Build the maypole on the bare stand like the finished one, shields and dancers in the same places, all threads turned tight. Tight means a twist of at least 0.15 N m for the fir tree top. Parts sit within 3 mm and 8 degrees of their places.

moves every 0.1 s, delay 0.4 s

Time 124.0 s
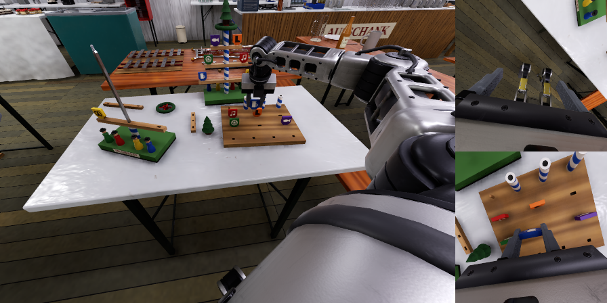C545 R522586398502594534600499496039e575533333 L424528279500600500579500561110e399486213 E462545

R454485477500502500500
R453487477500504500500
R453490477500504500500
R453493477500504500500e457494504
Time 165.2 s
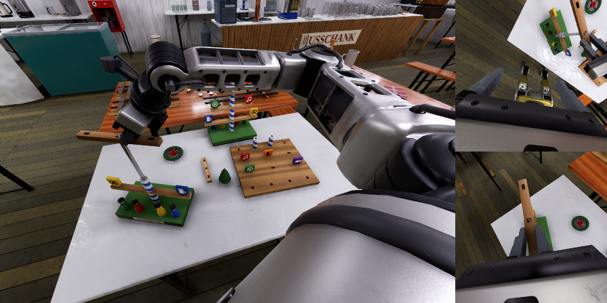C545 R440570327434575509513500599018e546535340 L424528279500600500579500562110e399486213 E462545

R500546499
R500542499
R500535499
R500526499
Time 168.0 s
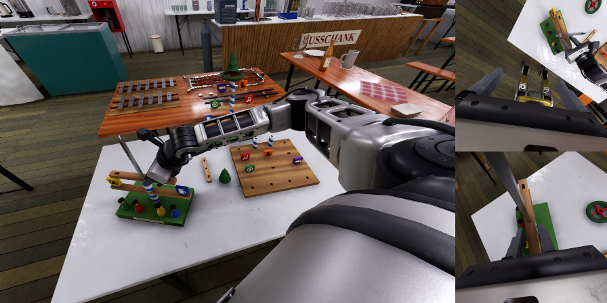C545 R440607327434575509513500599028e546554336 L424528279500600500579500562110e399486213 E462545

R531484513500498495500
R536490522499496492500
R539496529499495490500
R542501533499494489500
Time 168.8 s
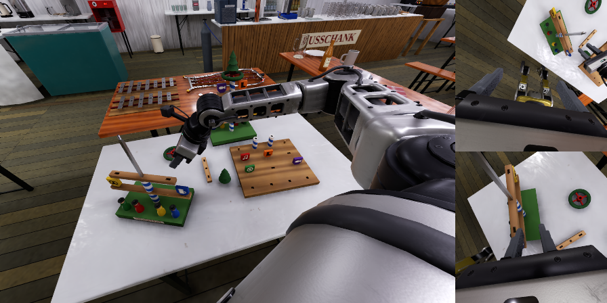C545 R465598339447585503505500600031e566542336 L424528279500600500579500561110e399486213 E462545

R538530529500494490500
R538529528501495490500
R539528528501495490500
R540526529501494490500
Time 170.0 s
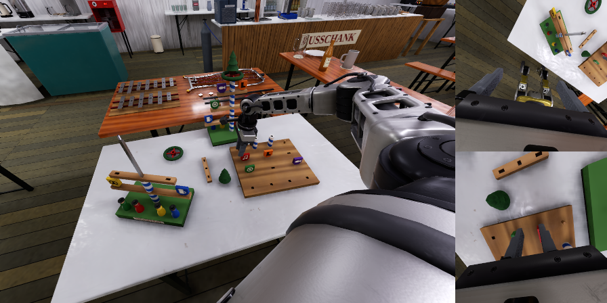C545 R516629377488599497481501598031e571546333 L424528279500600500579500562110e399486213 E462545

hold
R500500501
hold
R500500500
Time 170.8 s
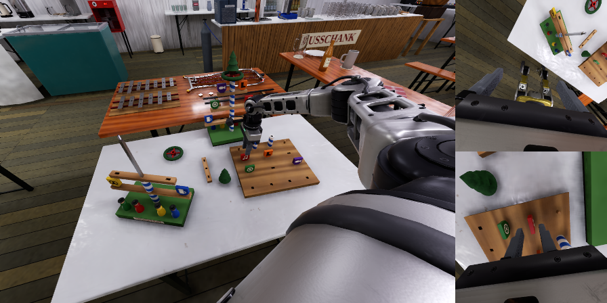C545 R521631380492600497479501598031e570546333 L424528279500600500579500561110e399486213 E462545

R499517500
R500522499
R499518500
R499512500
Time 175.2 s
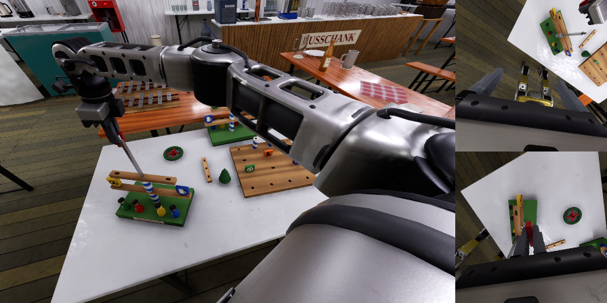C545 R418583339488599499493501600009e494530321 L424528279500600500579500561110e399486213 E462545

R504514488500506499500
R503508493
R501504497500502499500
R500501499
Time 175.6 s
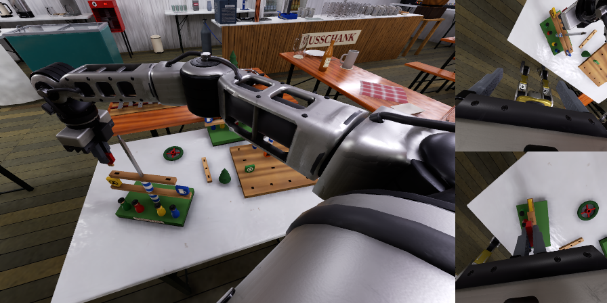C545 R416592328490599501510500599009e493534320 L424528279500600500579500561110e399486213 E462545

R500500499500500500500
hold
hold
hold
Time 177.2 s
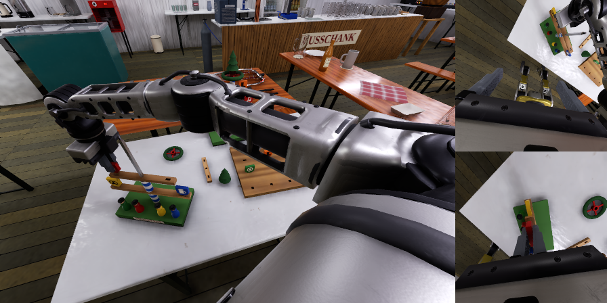C545 R415601330492600501514500599009e489539316 L424528279500600500579500561110e399486213 E462545

hold
hold
R500500500500500500510
hold
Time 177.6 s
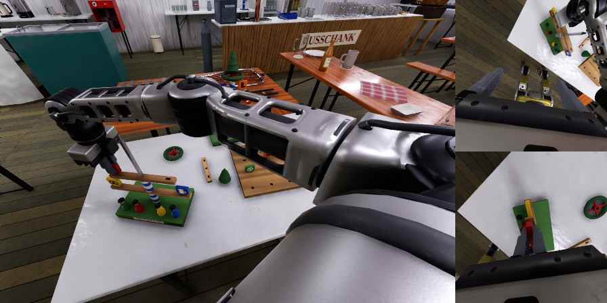C545 R414602330493600501514500599009e488539315 L424528279500600500579500561110e399486213 E462545

hold
hold
hold
hold
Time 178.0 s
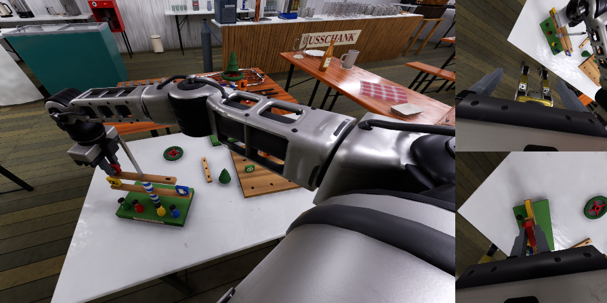C545 R414603330493600501514500599019e488539315 L424528279500600500579500561110e399486213 E462545

R501493500
R501485501
R502475503
R504468505500501501513
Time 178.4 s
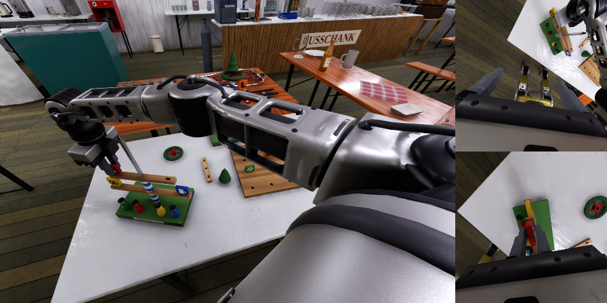C545 R414603330493600501514500599019e488539315 L424528279500600500579500561110e399486213 E462545

R506466515500501503500
R509468526500500504500
R511472530501500504500
R513477528501500504500
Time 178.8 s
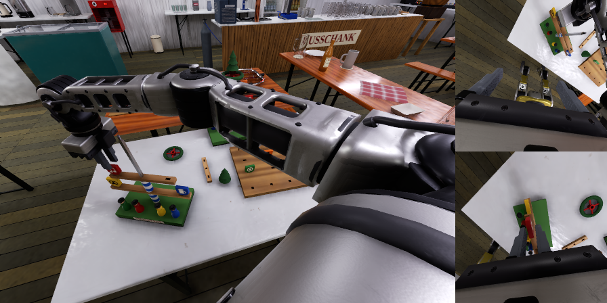C545 R415592331493600501514500599030e490534318 L424528279500600500579500561110e399486213 E462545

R521487524500499504500
R529497519500499504500
R538508514500499503500
R544516510500498503500
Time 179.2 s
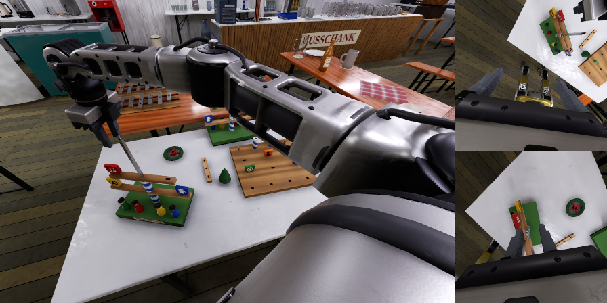C545 R420580343486599502514500599032e497528324 L424528279500600500579500561110e399486213 E462545

R546523506500497502500
R545526502500497501500
R543527499500497501500
R543527499
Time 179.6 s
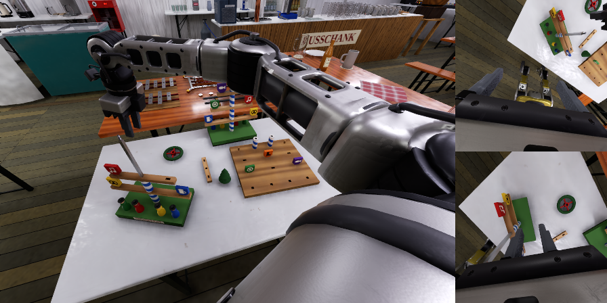C545 R436582350481598502512500599032e518530335 L424528279500600500579500561110e399486213 E462545

R544528500500497501500e543508502
R544527502500496501500
R544526503499496501500
R544526504499496501500
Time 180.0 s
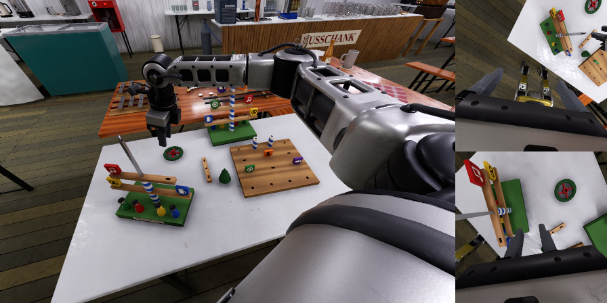C545 R456594351479598502508500600032e539536340 L424528279500600500579500561110e399486213 E462545

R544525506500496502500
R544524507500495502500
R544524507499495502500
R544523508499495503500
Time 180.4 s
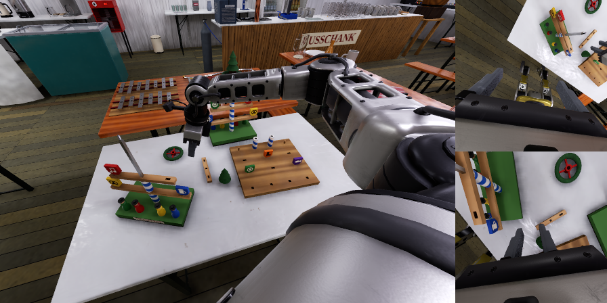C545 R476606352477597500502500600032e558539338 L424528279500600500579500562110e399486213 E462545

R545523510500494503500
R544522511500494503500
R543522511500494503500
R543521511500494502500
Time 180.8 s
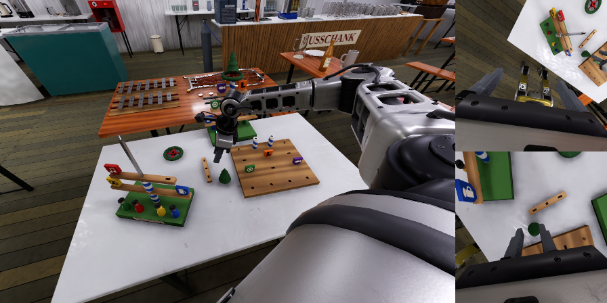C545 R495616355473596498495501600032e575541332 L424528279500600500579500561110e399486213 E462545

R538518510500494502500
R530514509500495502500
R522510507500497502500
R515507505500498501500
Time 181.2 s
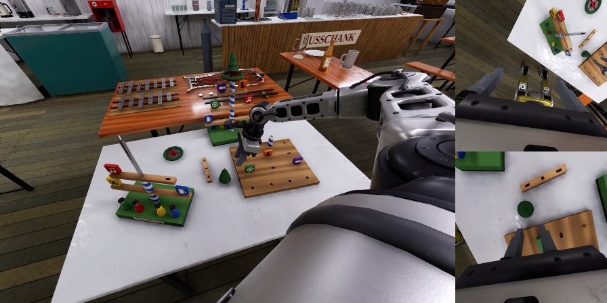C545 R515626360469595495486500599032e585542326 L424528279500600500579500561110e399486213 E462545

R509504502
R503502501500499500500
R501501501
hold
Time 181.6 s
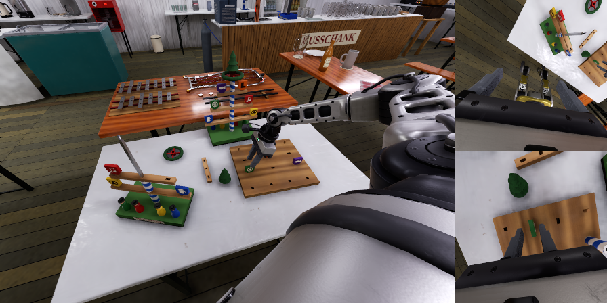C545 R526631363467594493480500598032e588542324 L424528279500600500579500562110e399486213 E462545

hold
hold
hold
R499505499
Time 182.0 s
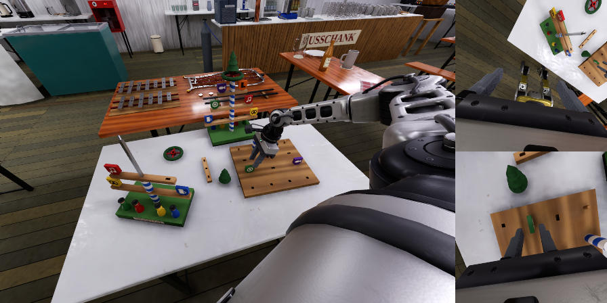C545 R527632364467594493479500598032e588542324 L424528279500600500579500562110e399486213 E462545

R497511499
R495517498
R493520498
R494517499e490505506
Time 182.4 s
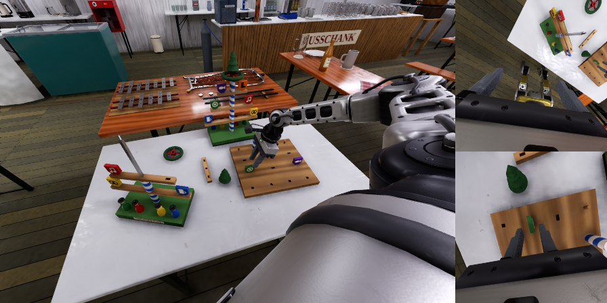C545 R526632363467594493479500598032e588542324 L424528279500600500579500561110e399486213 E462545

R496512499
R498506500500500501500
R499504499
hold
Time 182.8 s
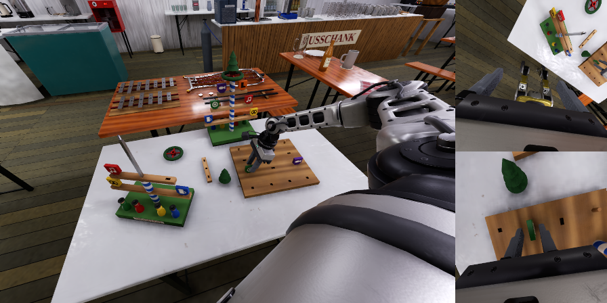C545 R524640362467594493479500598032e584545326 L424528279500600500579500562110e399486213 E462545

hold
R500500500500500500468
hold
hold
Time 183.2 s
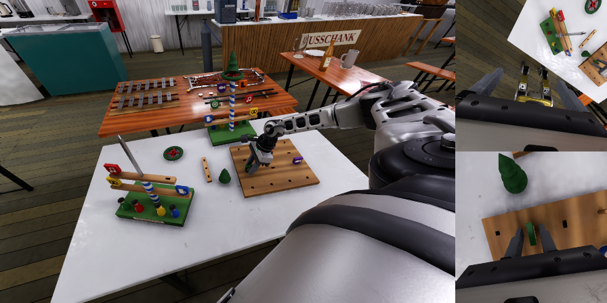C545 R523642362466594493479500598032e583546327 L424528279500600500579500561110e399486213 E462545

hold
hold
hold
R500493500
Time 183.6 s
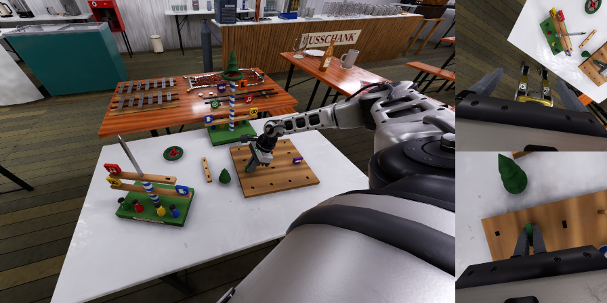C545 R523642362466594493479500598009e583546327 L424528279500600500579500561110e399486213 E462545

R500485500
R497476498500501499500
R492470495500502499500
R481470489500504500500
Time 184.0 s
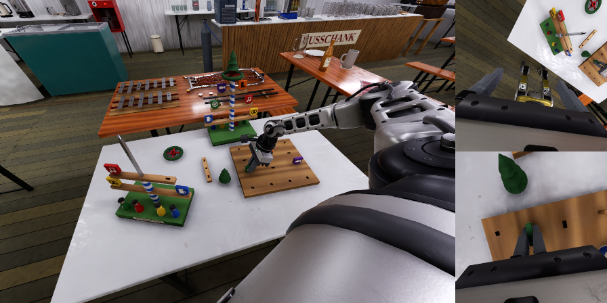C545 R523641362466594493479500598009e583546327 L424528279500600500579500561110e399486213 E462545

R472473484500505500500
R466473479500506499500
R463472477500506499500
R463470476500506499500
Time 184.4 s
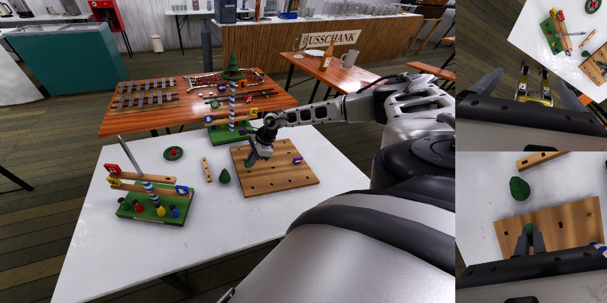C545 R519629360466594494483500599009e587541325 L424528279500600500579500562110e399486213 E462545

R465468475499506499500
R467467475499505499500
R468467475500504500500
R466470474500505500500e476493513
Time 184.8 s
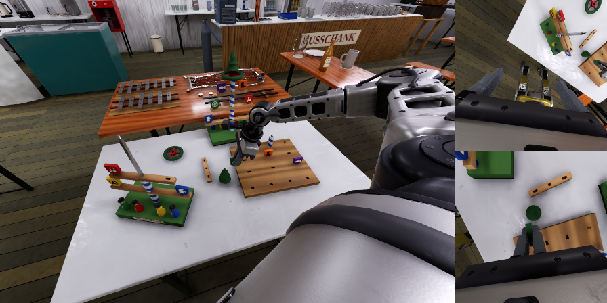C545 R503616350468595498491500600009e584539327 L424528279500600500579500562110e399486213 E462545

R462474474500506499500
R459479475500506499500
R458484476499507500500
R462489479499507500500
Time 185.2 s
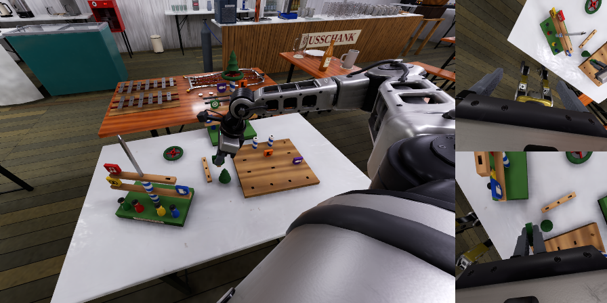C545 R488602339468595500499500600009e576537332 L424528279500600500579500561110e399486213 E462545

R468493483500506500500
R476495488500505500500
R484497492500503500500
R490498496
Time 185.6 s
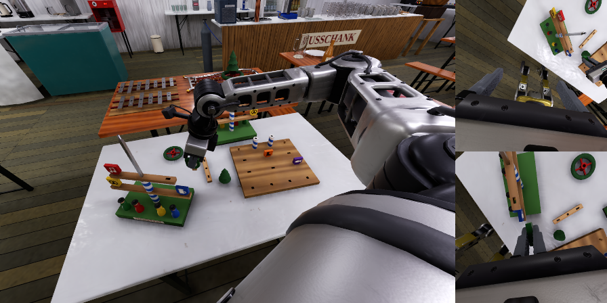C545 R471595328470595502509501600009e558537338 L424528279500600500579500562110e399486213 E462545

R495499498500501500500
hold
hold
hold
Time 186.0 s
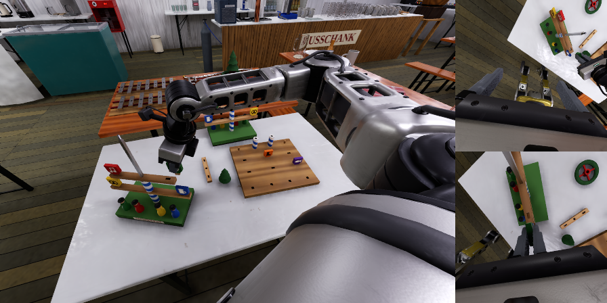C545 R463593324470595504514500599009e549537339 L424528279500600500579500561110e399486213 E462545

hold
hold
R495503500
R489506501
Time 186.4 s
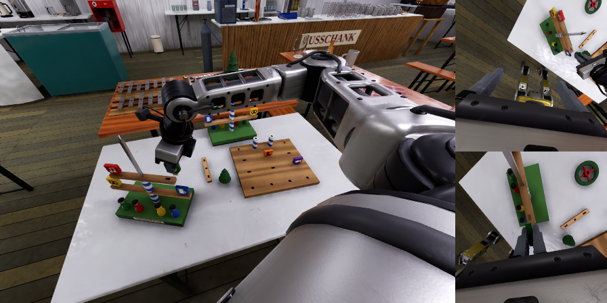C545 R462593324470595504514500599009e548537339 L424528279500600500579500561110e399486213 E462545

R484508502501499499500
R483509502
R488509501500499500500
R495508500
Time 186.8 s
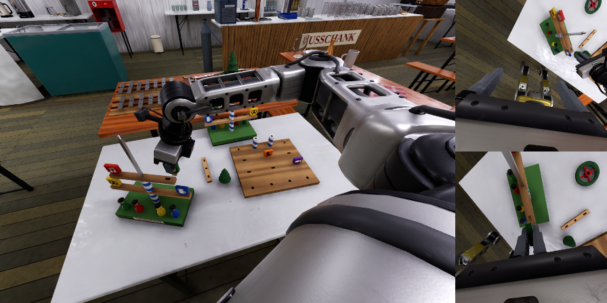C545 R460594324470595504514500599009e546538339 L424528279500600500579500562110e399486213 E462545

R499507500
R500506500501500501500
R500507499501501502500
R501507499500501503500
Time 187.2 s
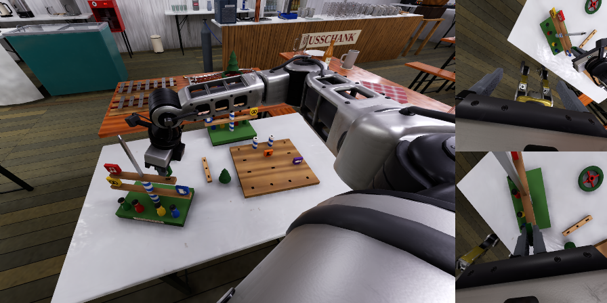C545 R455598325471596504513500599009e541540339 L424528279500600500579500562110e399486213 E462545

R502506499500501503500e506501500
R501504500500500502500
R500502500500500501500
hold
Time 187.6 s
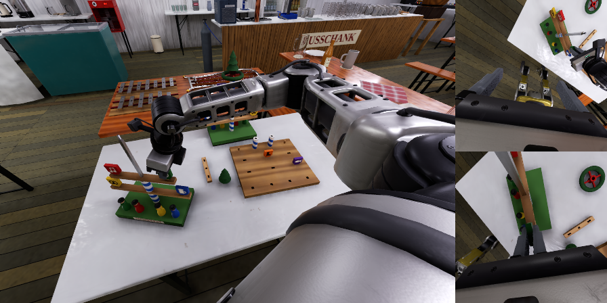C545 R455601324468595505514499599009e542542339 L424528279500600500579500561110e399486213 E462545

hold
hold
R500499500500500500510
hold
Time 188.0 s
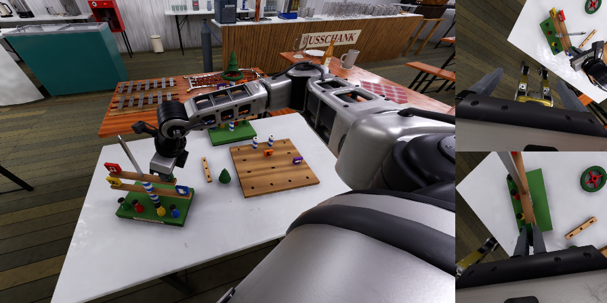C545 R455602324466594505514499599009e543542339 L424528279500600500579500562110e399486213 E462545

hold
hold
hold
hold
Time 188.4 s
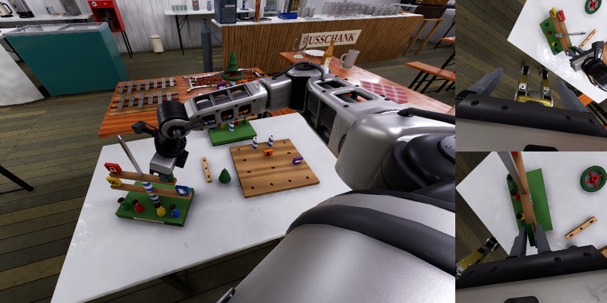C545 R455602324466594505514500599019e543541339 L424528279500600500579500562110e399486213 E462545

R503494500
R506486499
R511478499500501500500
R517475499500503501526
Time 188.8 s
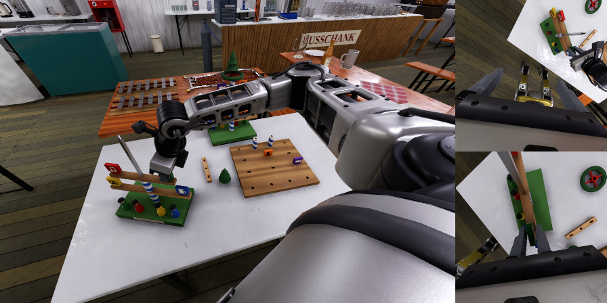C545 R455602324466594505514499599019e543541339 L424528279500600500579500561110e399486213 E462545

R527480500500506502500
R537488502501510503500
R544494506501513503500
R547498510501514503500
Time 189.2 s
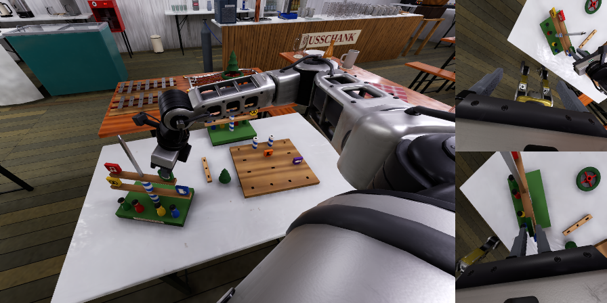C545 R460594324466594506516500599037e548538339 L424528279500600500579500561110e399486213 E462545

R546504519501514503500
R544510527501514503500
R541514532502513503500
R539516535502512503500
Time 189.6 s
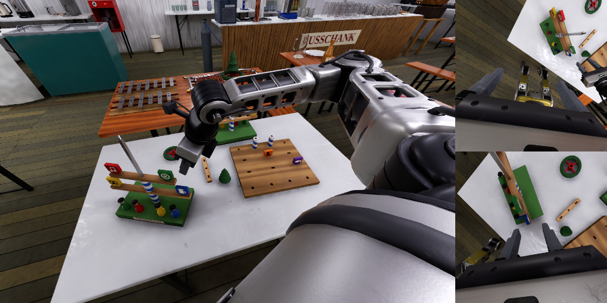C545 R479590326463592514534499594045e569536335 L424528279500600500579500561110e399486213 E462545

R536518537502512503500
R534519539502512503500
R533520539502512502500
R533521539502512502500
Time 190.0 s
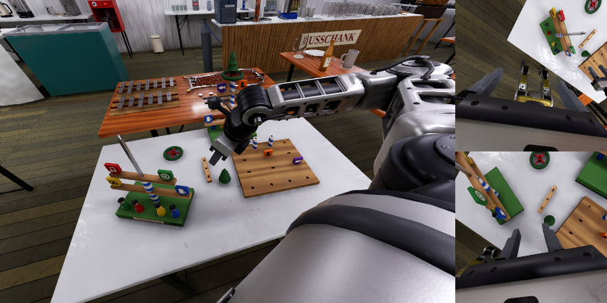C545 R497595340462589524552499585045e589536324 L424528279500600500579500561110e399486213 E462545

R534521540502513502500
R534520539502514502500
R534520538502515502500
R535521538502516501500
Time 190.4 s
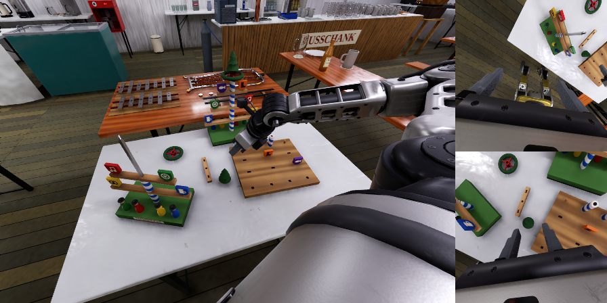C545 R512604357464587534567499574045e597534317 L424528279500600500579500562110e399486213 E462545

R535521538502518501500
R535520538503519501500
R536520537503519501500
R536520535502519501500e491506509
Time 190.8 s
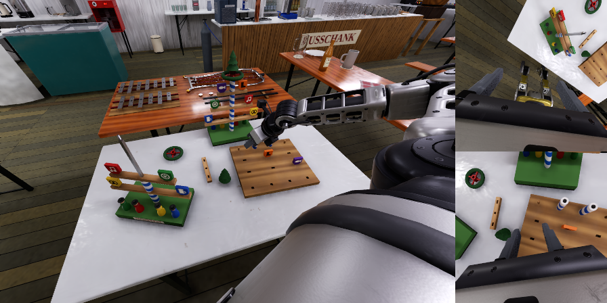C545 R528614375471585543582500557045e598535316 L424528279500600500579500561110e399486213 E462545

R532518530502518501500e490505509
R526513525502516501500e490505509
R519510517501512500500
R512506512501507500500
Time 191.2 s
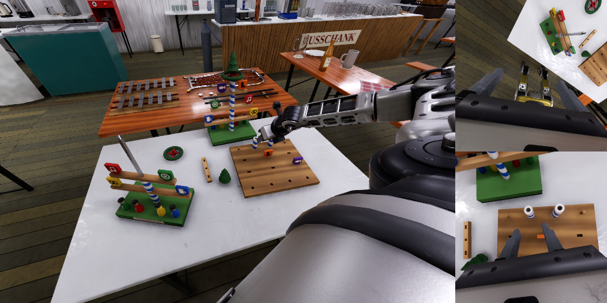C545 R544623391483583553595500530045e595538319 L424528279500600500579500561110e399486213 E462545

R508504506500504500500
R504502503500503500500
hold
hold
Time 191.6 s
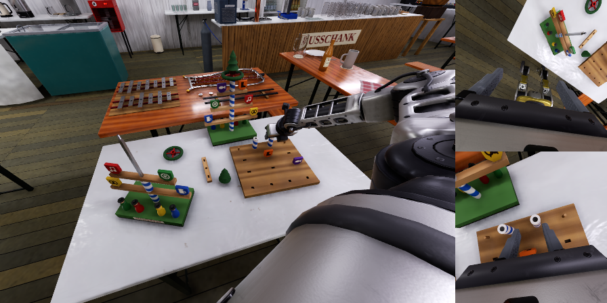C545 R553628400493582557599500513045e591540322 L424528279500600500579500562110e399486213 E462545

R500500500
hold
hold
R500504503
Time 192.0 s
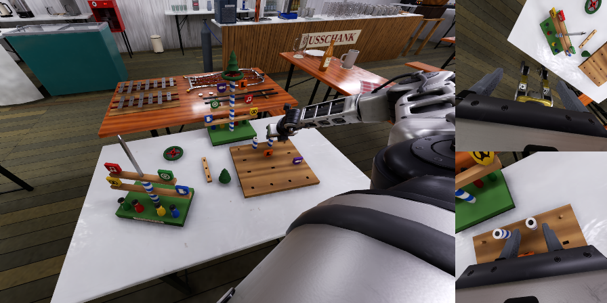C545 R554628400494582557600500510045e591540322 L424528279500600500579500561110e399486213 E462545

R500509506
R499515510
R500518512500499499500
R499515510
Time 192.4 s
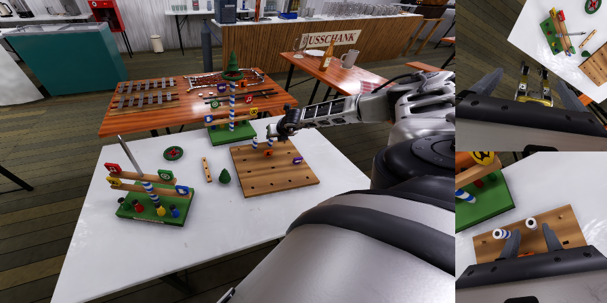C545 R554629401494582557600500510045e590540323 L424528279500600500579500561110e399486213 E462545

R499509507
R500505504
R500503502
hold
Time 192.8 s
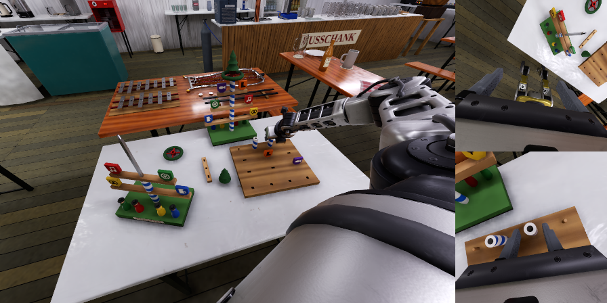C545 R553636406494582557599500511045e584544326 L424528279500600500579500561110e399486213 E462545

R500500500
R500500500500500500460
R500500500500500500460
R500500500500500500461
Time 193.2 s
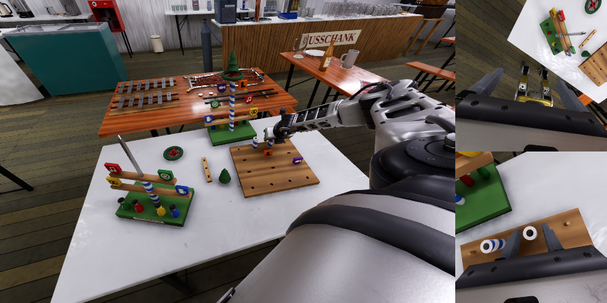C545 R553637407494582557599500511045e583546327 L424528279500600500579500561110e399486213 E462545

hold
hold
hold
R500493500
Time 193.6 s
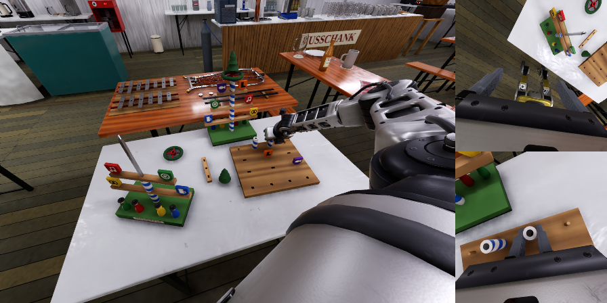C545 R553637407494582557599500511022e583546327 L424528279500600500579500562110e399486213 E462545

R500485500
R497476498500499501500
R493470494500498501500
R483470487500494500500
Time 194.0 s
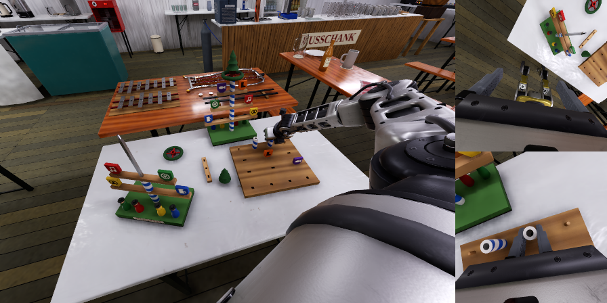C545 R553636407494582557599499511022e583545327 L424528279500600500579500562110e399486213 E462545

R473473481500490500500
R467474477500488500500
R464473474500486500500
R463473472500486500500
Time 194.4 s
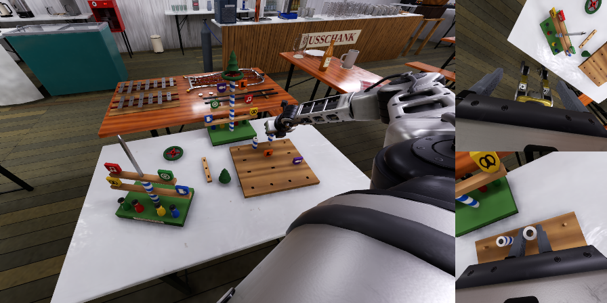C545 R549624404491582557599500515022e589540323 L424528279500600500579500562110e399486213 E462545

R462473472500486500500
R462474473500486500500
R462474473499486500500
R462474473499487500500
